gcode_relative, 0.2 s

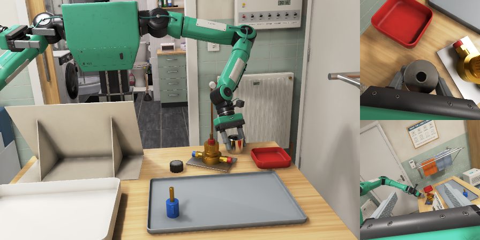R 559 -124 472, 13 99 -7, 96 -14 -23, 110. L 505 514 27, 50 18 -85, 34 -94 0, 59. Base. Camera 1676 221 551, -94 6 -32, 8 100 -4

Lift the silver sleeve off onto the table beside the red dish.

T2 G91 G1 X0.0 Y0.0 Z0.0 A0.0 B0.0 C0.0 S84.1
